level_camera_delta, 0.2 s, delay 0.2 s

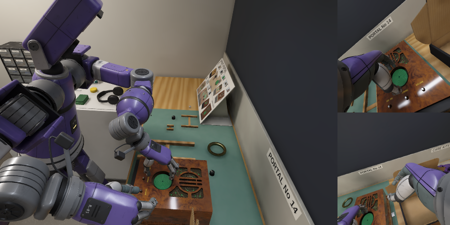R -46 388 233, 39 71 59, 83 1 -56, 17, tips 15 24 125, 15 69 126, 6 44 74, -10 40 66. L -20 569 426, 0 100 1, -100 0 6, 63, tips 15 -8 125, 24 -86 125, 6 -86 126, -10 -40 66. Base. Camera 1641, 1 58 81, 100 -2 0

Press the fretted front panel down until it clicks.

R500500500500500500501t500500500i500500500r500500500 L523514498500500499499t500500500i500501500m500500500r500500500 B500500500
